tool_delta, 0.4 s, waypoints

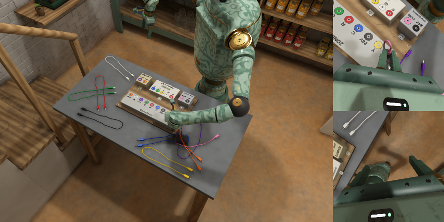R -130 996 1348, -20 98 -6, -32 -1 95, 110. L 50 1126 780, 0 75 66, 100 0 -1, 11. Base. Camera 1195, 0 81 58, 100 0 0

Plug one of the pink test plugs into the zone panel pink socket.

R500500500 L490500512500500500489 B500500500
